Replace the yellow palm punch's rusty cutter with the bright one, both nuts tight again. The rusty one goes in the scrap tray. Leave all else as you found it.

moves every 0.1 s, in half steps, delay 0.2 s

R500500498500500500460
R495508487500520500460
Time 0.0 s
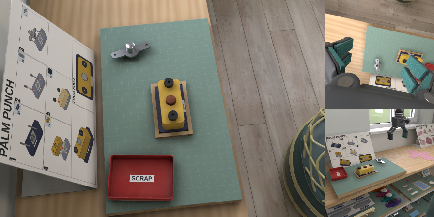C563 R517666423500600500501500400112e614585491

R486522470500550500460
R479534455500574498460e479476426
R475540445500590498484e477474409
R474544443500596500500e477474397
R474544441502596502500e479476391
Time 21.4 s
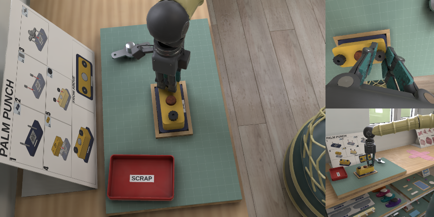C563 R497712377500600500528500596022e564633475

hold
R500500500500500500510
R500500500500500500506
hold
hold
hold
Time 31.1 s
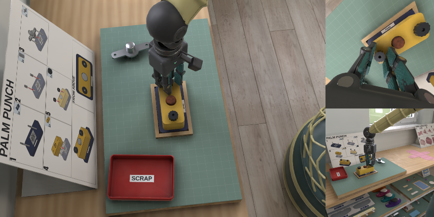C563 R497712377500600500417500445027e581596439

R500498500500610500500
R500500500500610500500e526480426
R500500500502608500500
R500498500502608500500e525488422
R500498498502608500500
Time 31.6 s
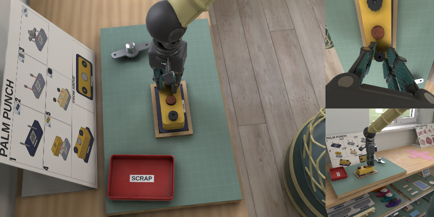C563 R497713377500600499407500536027e587590424

R500500500500576500500
R500500500500530500500
hold
R500500500500500500488
hold
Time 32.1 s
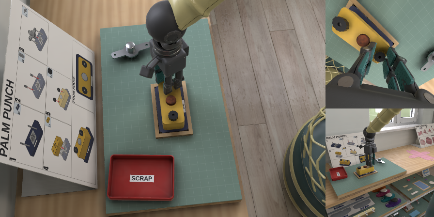C563 R497713377500600500448500585027e592588408

hold
hold
R500500500500498500500
R500500498500466500500e491500531
R502500498500422500500
R500500500500396500500e475506576
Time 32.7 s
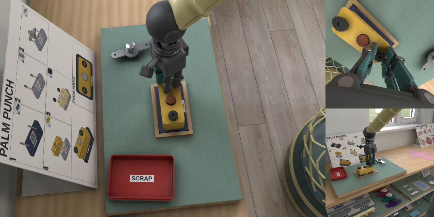C563 R497713377500600500445500583021e591588410

R500500500498390500500
R500500500498390500500
R500500500498390500500e474522580
R500500498498390500500
R500500500498390500500e473532578
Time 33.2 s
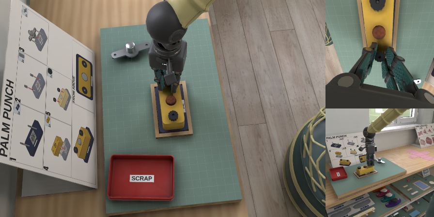C563 R497712377500600501401500511021e586590426

R500500498498392500500
R500500498498392500500e472538572
R500500498498390498500
R500500498498390498500e474544562
R500500498498392500500
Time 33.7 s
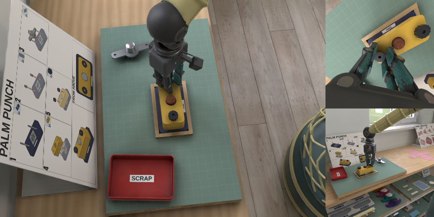C563 R497712377499600501450500413021e577601449

R500500498498392500500e478544553
R500500498498390500500
R500500498498390500500e478548544
R500500498498390498500
R500500498498390498500e482546537
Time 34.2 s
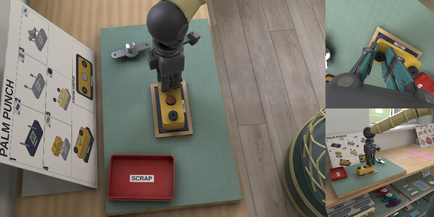C563 R497712377499600500541501409021e573610460

R500500498500392500500
R502502498500392500500e485542530
R502500498500392500500
R500502498498394500500e486540526
R500500498498396500500
